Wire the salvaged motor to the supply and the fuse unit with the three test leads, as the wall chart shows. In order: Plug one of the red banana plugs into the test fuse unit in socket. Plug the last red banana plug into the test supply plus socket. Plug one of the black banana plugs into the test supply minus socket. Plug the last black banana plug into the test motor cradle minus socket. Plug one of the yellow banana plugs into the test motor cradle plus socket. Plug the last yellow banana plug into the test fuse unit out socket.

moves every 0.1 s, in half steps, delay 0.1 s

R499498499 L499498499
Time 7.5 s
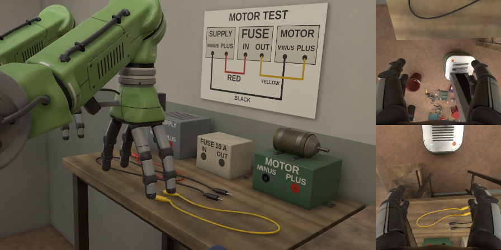C512 R483554394500600500437500578126t518426647i518574647m482574647r482426647e451519330 L424553474500600500563500422126t518574647i518426647m482426647r482574647e391517410

R499494499 L499494499
R499482499e500484500 L499482499e500484500
R500466497e500468500 L500466497e500468500
R500450497e500454500 L500450497e501456501
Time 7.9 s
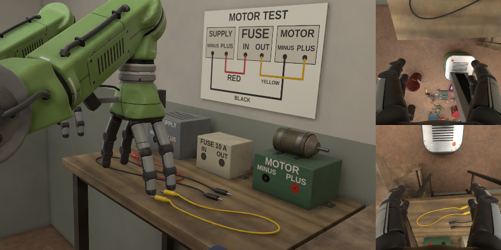C512 R483551394500600500437500578126t518426647i518574647m482574647r482426647e451517330 L424551474500600500563500422126t518574647i518426647m482426647r482574647e391516410

R500448497e500450500 L497446497e501454501
R499448499e500450500 L499446499e501452501
R499452499e500452500 L499450499e500452500
R499454499e500454500 L500454497e500454500
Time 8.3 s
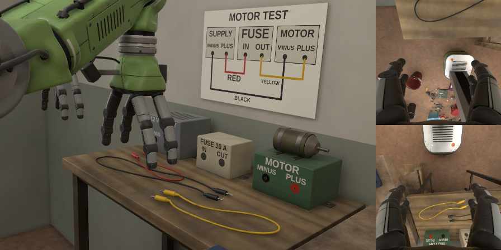C512 R483540394500600500437500578126t518426647i518574647m482574647r482426647e451507330 L424540474500600500563500422126t518574647i518426647m482426647r482574647e391506410

R499456499e500456500 L500456497e500456500
R500458497e500460500 L499458499e500456500
R499468496e499468499 L499468499e499464499
Re499484499 Le500480497
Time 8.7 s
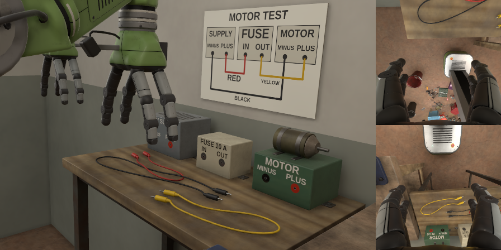C512 R483532394500600500437500578126t518426647i518574647m482574647r482426647e451498330 L424531474500600500563500422126t518574647i518426647m482426647r482574647e391496410

hold
hold
hold
R499498499
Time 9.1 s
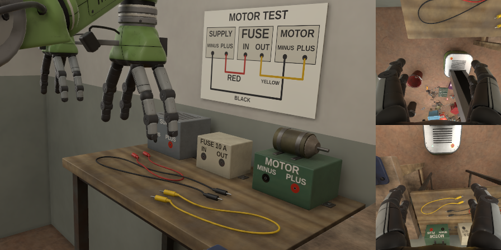C512 R483531394500600500437500578126t518426647i518574647m482574647r482426647e451496330 L424531474500600500563500422126t518574647i518426647m482426647r482574647e391494410

hold
B506503501
B516509502
B528517504
L504504510 B538523506
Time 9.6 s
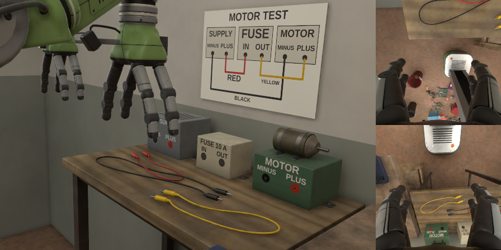C512 R483530396500600500437500578126t518426647i518574647m482574647r482426647e452496333 L424530476500600501563500422126t518574647i518426647m482426647r482574647e392494413

B547527507
B552530508
B555531508
B554531508
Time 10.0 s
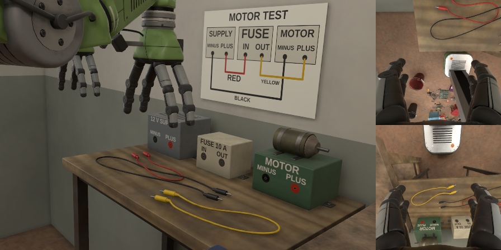C512 R490531419500600500436500577126t518426647i518574647m482574647r482426647e460496354 L430531497500600500564500423126t518574647i518426647m482426647r482574647e398494432

B550529507
B543526507
B535520506
B525514504
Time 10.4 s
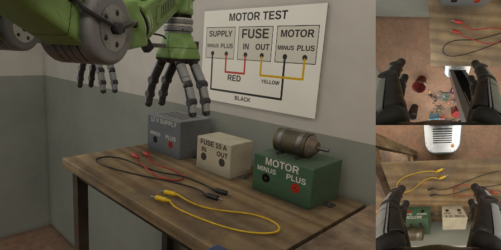C512 R497531444500600500434500575126t518426647i518574647m482574647r482426647e468496377 L435531521500600500566500425126t518574647i518426647m482426647r482574647e404494455

B514508502
hold
hold
hold
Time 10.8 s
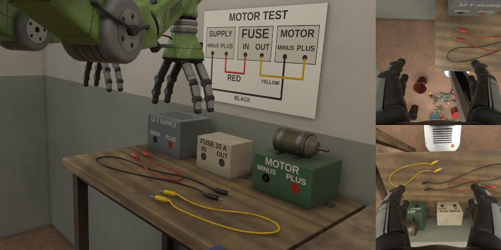C512 R499531452500600499433500575126t518426647i518574647m482574647r482426647e470496385 L437531529500600500567500425126t518574647i518426647m482426647r482574647e406494462

hold
hold
hold
hold
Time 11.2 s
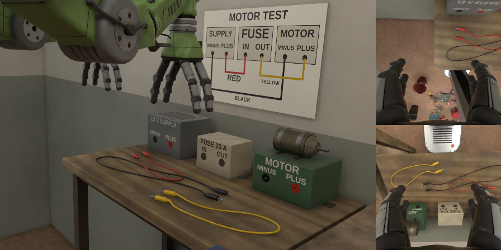C512 R499531451500600500433500575126t518426647i518574647m482574647r482426647e471496385 L436530527500600500567500425126t518574647i518426647m482426647r482574647e406494462

hold
hold
hold
hold
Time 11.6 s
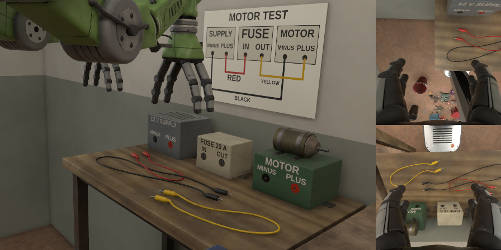C512 R499531452500600500433500575126t518426647i518574647m482574647r482426647e471496385 L437531528500600500567500425126t518574647i518426647m482426647r482574647e406494462

hold
hold
hold
hold
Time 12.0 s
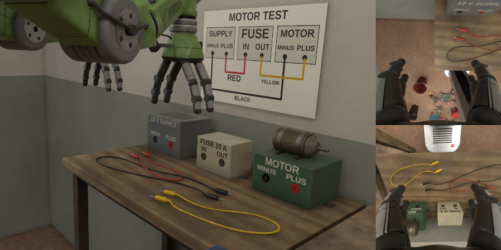C512 R499531451500600500433500575126t518426647i518574647m482574647r482426647e471496385 L437531528500600500566500425126t518574647i518426647m482426647r482574647e406494462

hold
hold
hold
hold
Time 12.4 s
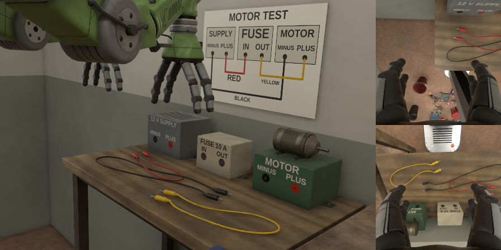C512 R499531451500600500433500575126t518426647i518574647m482574647r482426647e471496385 L437531528500600500567500425126t518574647i518426647m482426647r482574647e406494462

R508506491 L503504497500504500500t500497500i500504500m500504500r500497500
R521512481 L507508497500508500500t500491500i500509500m500509500r500491500
R538524464 L515516493500512500500t500488500i500512500m500512500r500488500
R555534450 L520522489502518499500t500490500i500511500m500511500r500489500
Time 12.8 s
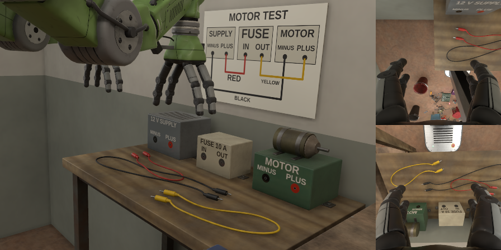C512 R501532450500600500433500575126t518426647i518574647m482574647r482426647e471497385 L437532528500600500564500423124t518570647i518430647m482430647r482570647e407495462

R575548434 L524528488502528499500t500493500i500511500m500511500r500489500
R588556424 L528532487502534499500t500494500i500511500m500511500r500489500
R594562416 L531534488500538497500t500495500i500511500m500511500r500489500
R597562416 L528534487500540497500t500494500i500511500m500511500r500489500e503518495
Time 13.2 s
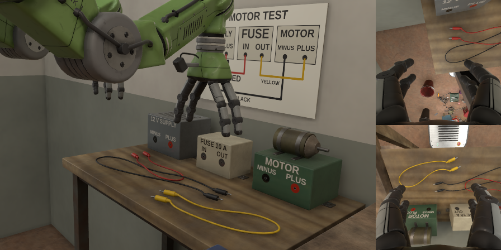C512 R516541438499600500433499575126t518426647i518574647m482574647r482426647e471503380 L442537526501600501550500413098t518558647i518445647m482445647r482556647e408500462

R599564415e507518497 L526532487500540497500t500493499i500511495m500511495r500489495e502514493
R597562414 L524532486502540499500t500492500i500511491m500511491r500489492
R591558419 L526528487502540499500t500491500i500512486m500512486r500488486
R583552428 L524532486500542497500t500491496i500512488m500512488r500488488
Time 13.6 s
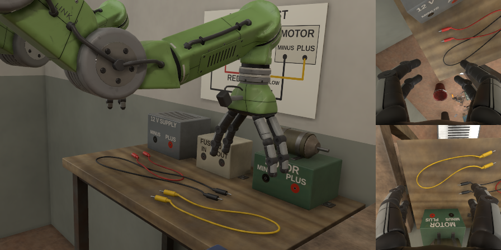C512 R536555421499600500433499575126t518426647i518574647m482574647r482426647e473508379 L449544524502600501523500403074t518550646i518459643m482459643r482541643e408504461

R567542443 L524530488500542497500t500491492i500511492m500511492r500489491
R549530458 L523530487500542497500t500491489i500510497m500510497r500490497
R528516475 L521528488500542497500t500488488i500506499m500506499r500494499
R511506488 L518530488499542498500t500490491i500505500m500505500r500495500
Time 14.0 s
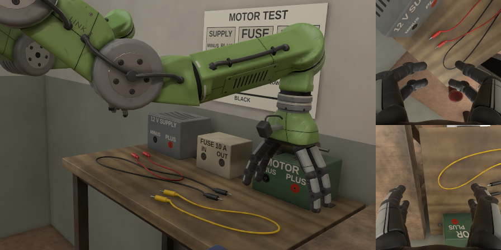C512 R551565408499600500433499575126t518426647i518574647m482574647r482426647e481511380 L455552521503600500488500401045t518536637i518475631m482475631r482526631e409510461

R502500496 L518530488499542498500t500492495i500505500m500505500r500495500
L518530488499542498500t500494499r500495500
L518530488499540496500t500495500i500503500m500503500
L517532489500540497500t500493500
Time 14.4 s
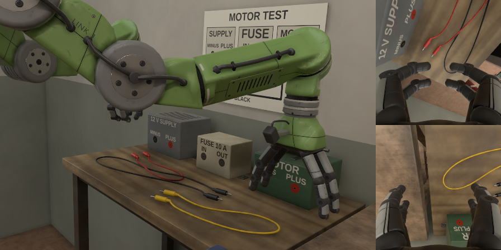C512 R552565407500600500433500575126t518426647i518574647m482574647r482426647e481511380 L458558519504600498462500407031t518526631i518479631m482479631r482521631e410512461

L517534489500540497500t500495498i500506497m500506497r500494497
L517536489499540498500t500499500i500501500m500501500r500499500
L515538490499540498500t500499499i500503499m500503499r500497499
L515540490499538498500t500499501i500498501m500498501r500503501
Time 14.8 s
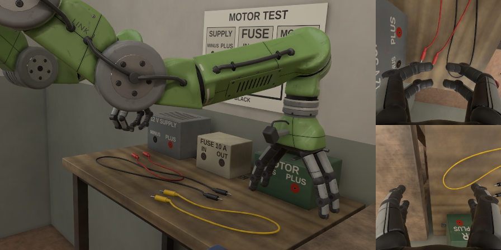C512 R552565407500600500433500575126t518426647i518574647m482574647r482426647e481511380 L463566517504600496435500424022t518521630i518483630m482483630r482517630e411516462

L514540491499534498500i500498501m500498501
L512538493499530498500
L509532495500522497500
L506526495500512497500
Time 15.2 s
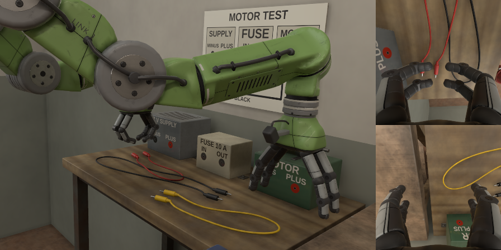C512 R552565407500600500433500575126t518426647i518574647m482574647r482426647e481511380 L466573516503600494420499441022t518519631i518482630m482482630r482519630e412519462

L505514496
L502508496
hold
hold
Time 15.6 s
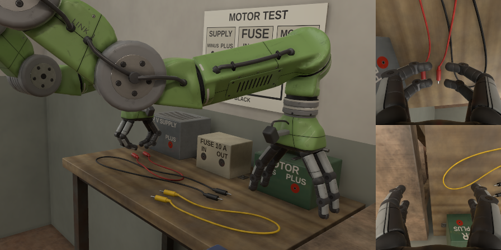C512 R552565407500600500433500575126t518426647i518574647m482574647r482426647e481511380 L467577515504600494416500445022t518519631i518481631m482481631r482519630e413520462

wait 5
L497498500
R496498498
hold
R499498498
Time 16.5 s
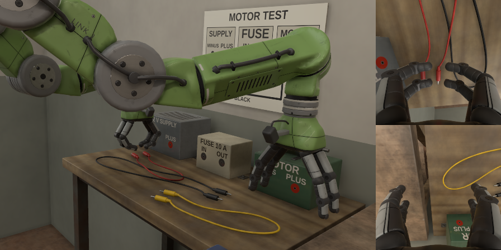C512 R552565407500600500433500575126t518426647i518574647m482574647r482426647e481511380 L467577515504600494417500445022t518519631i518481631m482481631r482519630e412520462

hold
hold
L499504498501492502500
L500510497501484502500
L500514497500480500500
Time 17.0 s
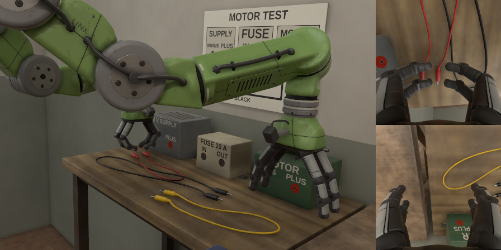C512 R552565407500600500433500575126t518426647i518574647m482574647r482426647e481511380 L467578515504600495419500442022t518519631i518481631m482481631r482519630e413520462

L500516497500480500500
L499518498500482500500
L499520498500486500500
L495518494
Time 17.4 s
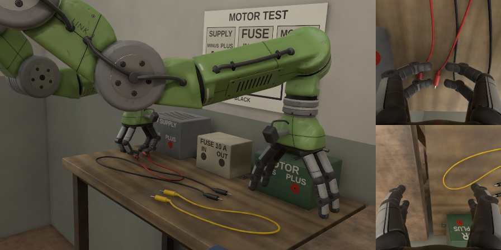C512 R552565407500600500433500575126t518426647i518574647m482574647r482426647e481511380 L467582515504600495427500431022t518519631i518481631m482481631r482519630e412520461

L492514491
L490510490
L488508492
L492508493
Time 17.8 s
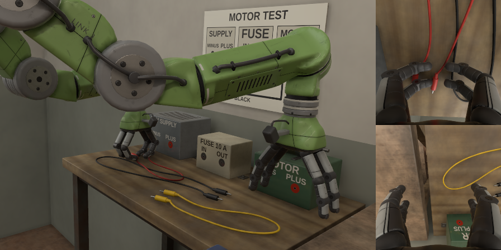C512 R552565407500600500433500575126t518426647i518574647m482574647r482426647e481511380 L466585513504600495428500430022t518519631i518481631m482481631r482519630e411521460

L496506495
L497504497r500500501
hold
hold
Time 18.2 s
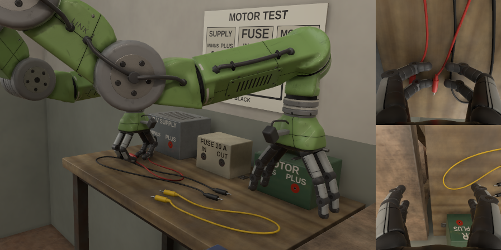C512 R552565407500600500433500575126t518426647i518574647m482574647r482426647e481511380 L466586513504600495428500430022t518519631i518481631m482481630r482519630e410522459

Lt500495500i500505500m500505500r500496500
hold
Li500505500r500495500
Lt500497500i500505500m500505500
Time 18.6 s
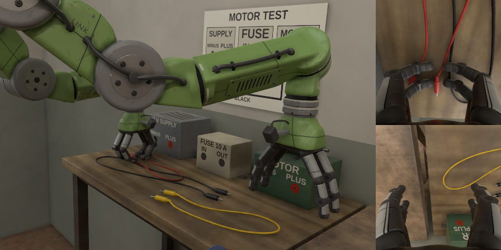C512 R552565407500600500433500575126t518426647i518574647m482574647r482426647e481511380 L465586513504600495428500430014t518515631i518485631m482485630r482517630e410522459

Lt500497500i500505500m500505500r500496500
Lt500497500i500505500r500496500
Lt500496500i500505500r500496501
Lt500496500i500505500m500499500r500501500
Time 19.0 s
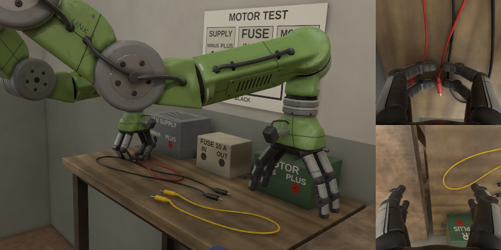C512 R552565407500600500433500575126t518426647i518574647m482574647r482426647e481511380 L465586513504600495428500430006t518512631i518490631m482489630r482514630e410522459

Lt500496500i500505500r500501500
Lt500496500i500505500
Lt500496500i500505500
Lt500496500i500505500
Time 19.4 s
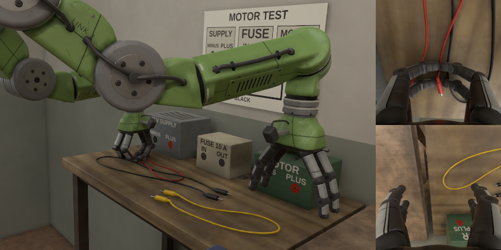C512 R552565407500600500433500575126t518426647i518574647m482574647r482426647e481511380 L465586513504600495428500430000t518509631i518495631m482488630r482515630e410522459

Lt500497498i500506496m500505498r500495498
Lt500490492i500516487m500516490r500484491
Lt500483487i500525478m500525483r500475484
Lt500481485i500527475m500526481r500474482
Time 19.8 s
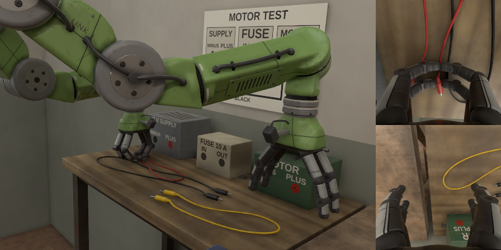C512 R552565407500600500433500575126t518426647i518574647m482574647r482426647e481511380 L465586513505600495428500430000t518508631i518496631m482490629r482512629e410522459

Li500527476m500525482
Li500525478
hold
Lt500483487
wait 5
Li500512494
Li500513490
hold
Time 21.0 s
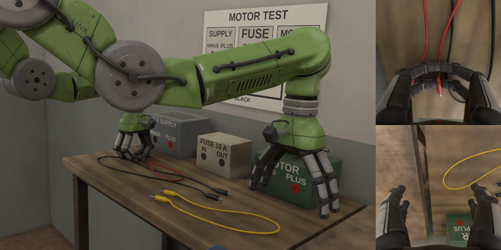C512 R552565407500600500433500575126t518426647i518574647m482574647r482426647e481511380 L465586513504600495428500430000t518506630i518497630m482491629r482512628e410522459

Li500513491
Li500513491
Li500513491
Li500513491
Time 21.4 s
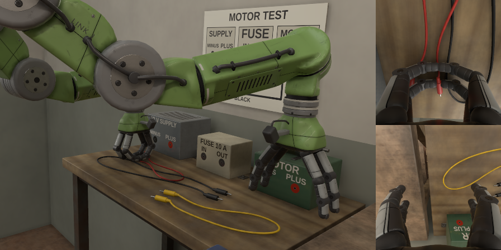C512 R552565407500600500433500575126t518426647i518574647m482574647r482426647e481511380 L465586513504600495428500430000t518503629i518494629m482491629r482512628e410522459

Li500513491
hold
hold
hold
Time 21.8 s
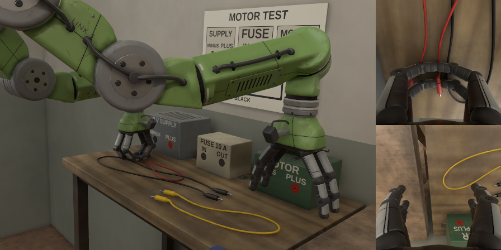C512 R552565407500600500433500575126t518426647i518574647m482574647r482426647e481511380 L465586513504600495428500430000t518502628i518492628m482491629r482512628e410522459

L499488498
L502474496500502500500
Re500498500 L504454492500512500500e502498499
L506438485500526500500
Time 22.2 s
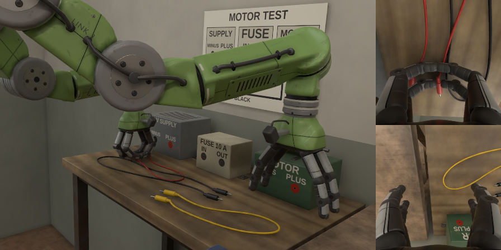C512 R552565407500600500433500575126t518426647i518574647m482574647r482426647e481511380 L466583512504600495428500430000t518502628i518492628m482491629r482512628e410521459

L517430471500544500500
L532434454500558500500
L542456440500566500500
L547478434498568501500
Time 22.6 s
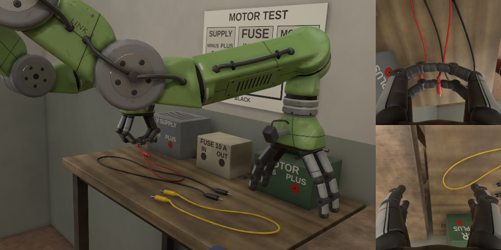C512 R552565407500600500433500575126t518426647i518574647m482574647r482426647e481511380 L470569505503600495409501458000t518502628i518492628m482491629r482512628e412519458

L548492433498570501500
L549496437500572500500
L549498437499572498500
L549500437499570498500
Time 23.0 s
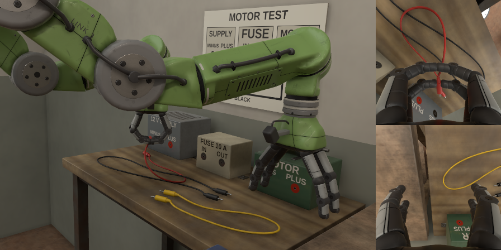C512 R552565407500600500433500575126t518426647i518574647m482574647r482426647e481511380 L481568492499600495400500508000t518502628i518492628m482491629r482512628e416518457

L553502442499570498500
L558510451500568500500
L561522474500562500500
L558534499499552498500
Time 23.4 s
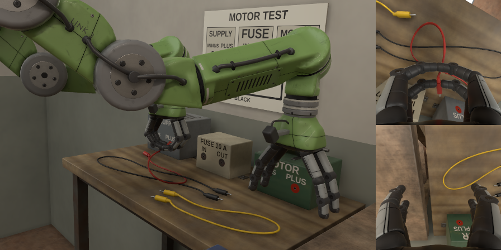C512 R552565407500600500433500575126t518426647i518574647m482574647r482426647e481511380 L491569481497600496414500550000t518502628i518492628m482491629r482512628e422518457

L548536518499536498500
L533532525500524497500
L516520520
L503510510500502497500
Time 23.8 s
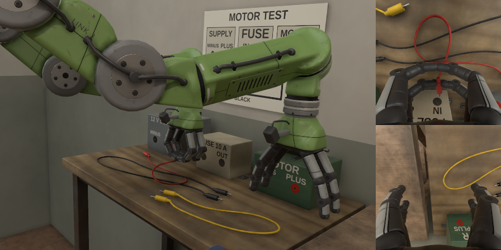C512 R553565407500600500433500575126t518426647i518574647m482574647r482426647e481511380 L502576483495600496432499573000t518502628i518492628m482491629r482512628e432518460

L498502504
hold
hold
hold
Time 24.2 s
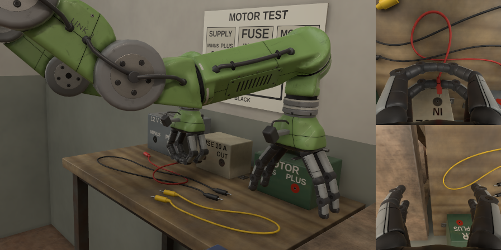C512 R552565407500600500433500575126t518426647i518574647m482574647r482426647e480511380 L503577485496600496433500574000t518502628i518492628m482491629r482512628e433518460

hold
L498500501502506496500
L500500503505512493500
L500502503507514492500
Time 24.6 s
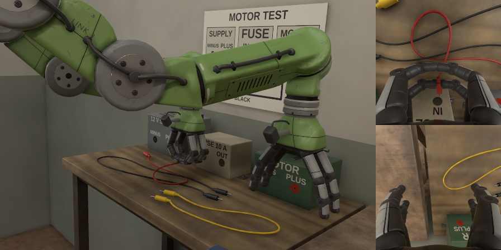C512 R553565407500600500433500575126t518426647i518574647m482574647r482426647e481511380 L503578485497600497434500575000t518502628i518492628m482491629r482512628e432519460

L500502503505514493500
R497498500 L504502505
L509500508502502499500
L510498510502500499500
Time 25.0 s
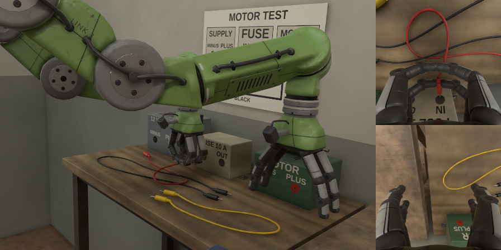C512 R552565407500600500433500575126t518426647i518574647m482574647r482426647e480511380 L504578486501600500441500581000t518502628i518492628m482491629r482512628e431520459

L508498509
L503498507
L502498506
hold
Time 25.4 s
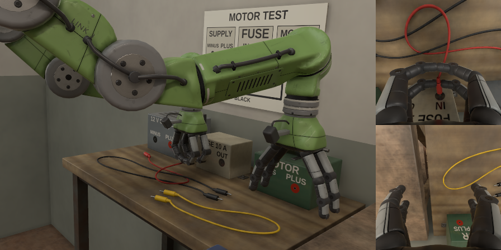C512 R552565407500600500433500575126t518426647i518574647m482574647r482426647e480511380 L506578488501600501441500581000t518502628i518492628m482491629r482512628e433519460

L501498502
hold
hold
hold
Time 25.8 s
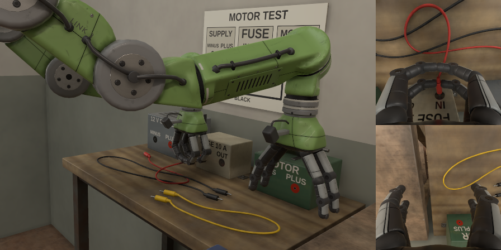C512 R552565407500600500433500575126t518426647i518574647m482574647r482426647e481511380 L506578488501600501441500581000t518502628i518492628m482491629r482512628e433519460

L503498503500498500500
L508498507
L510496510500496500500
L510496510
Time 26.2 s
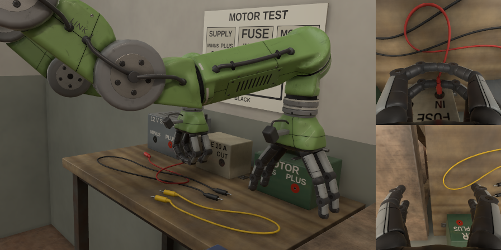C512 R552565407500600500433500575126t518426647i518574647m482574647r482426647e481511380 L507578489501600501440500580000t518502628i518492628m482491629r482511628e434519461

L512496511499496498500
L513496513
L517496515
L517496515
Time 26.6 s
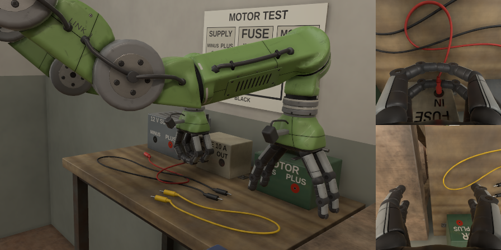C512 R552565406500600500433500575126t518426647i518574647m482574647r482426647e481511380 L508578490501600501439500579000t518502628i518492628m482491629r482511628e435518462

hold
L512496511
hold
hold
L508498507
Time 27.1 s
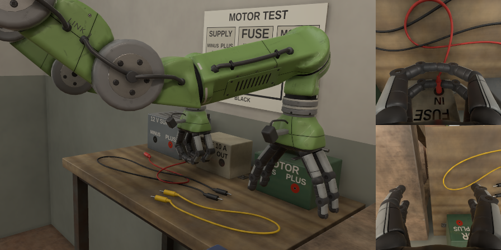C512 R552565406500600500433500575126t518426647i518574647m482574647r482426647e481511380 L508578490501600501439500579000t518502628i518492628m482491628r482511628e436518462

L504498505
L501498502500500500500
L500498500
hold
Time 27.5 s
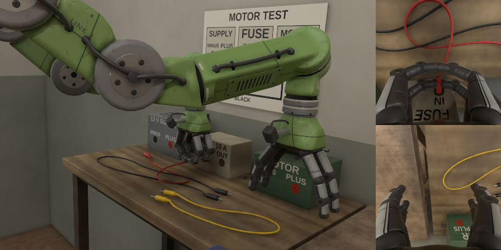C512 R552565407500600500433500575126t518426647i518574647m482574647r482426647e481511380 L508578490501600501439500579000t518502628i518492628m482491628r482511628e436518462

hold
hold
L500498500t500494495i500506496m500514493r500486493
Lt500501500i500499500m500501500r500499500
L499498498t500503500i500498500m500499500r500500501
